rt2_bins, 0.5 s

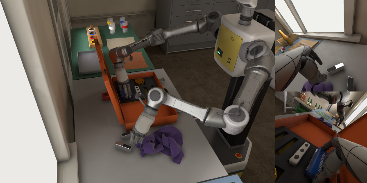R 724 -48 49, -7 0 -100, 0 100 0, 97, tips 9 -7 134, 26 108 136, 7 104 135, -11 44 64. L 769 367 90, 22 -14 -97, -56 -83 -1, 20, tips 14 -25 134, 17 -77 135, 7 -47 81, -11 -43 72. Base. Camera 927 1069 938, -19 -76 -62, -97 24 0

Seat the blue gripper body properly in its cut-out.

0 131 128 128 128 115 129 54 128 128 128 128 128 128 128 128 128 128 131 125 128 128 128 128 128 128 206 128 128 128 128 128 128 128 128 128 128 128 128 128 128 128
